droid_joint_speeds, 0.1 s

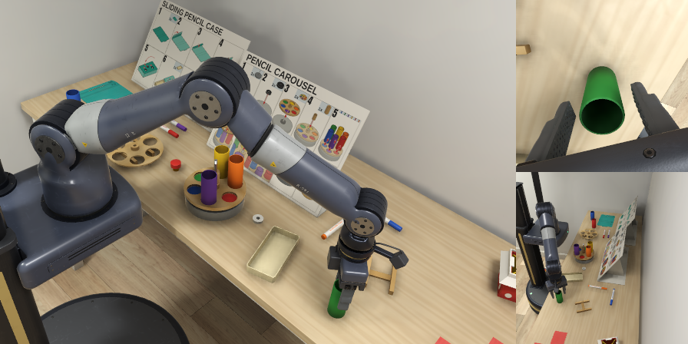R joints 64 66 50 0 65 -14, 325 -548 73, -1 1 -100, -77 -64 0, 61. Torso joints 538. Base. Camera -305 -831 907, 59 50 -63, 69 -72 7

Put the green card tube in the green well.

[-0.01, 0.02, -0.01, 0.00, 0.01, 0.01, 0.68, 0.000, 0.000, 0.000, 0.00]
